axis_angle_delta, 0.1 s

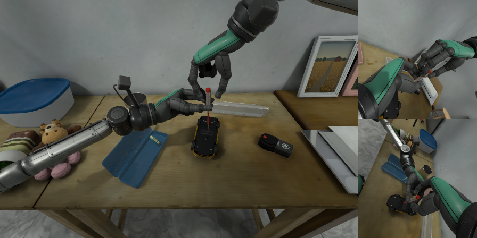R 555 -36 213, -5 -10 -99, 32 94 -11, 26, tips 15 26 124, 24 67 125, 7 67 125, -10 40 66, -21 39 60. L 554 -35 176, -22 -97 -1, -97 22 -2, 6, tips 15 -37 124, 24 -58 125, 6 -59 125, -10 -43 56, -22 -42 51. Base. Head 5 25. Camera 221 7 421, 74 7 -66, 8 -100 -2

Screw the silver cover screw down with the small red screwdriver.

right position: 0.0 0.0 0.0; gripper: 1.6; thumb: 0.0 0.5 0.0; index: 0.0 -0.5 0.0; middle: 0.0 -0.6 0.0; ring: 0.0 -0.1 -0.1; little: 0.1 0.0 0.0
left position: 0.0 0.0 0.0; gripper: 0.0; thumb: 0.1 -1.0 -0.3; index: -0.1 0.5 -0.2; middle: 0.0 0.5 -0.2; ring: 0.0 0.0 0.0; little: 0.0 0.0 0.0
base: 0.0 0.0 0.0
head: -0.2 0.0
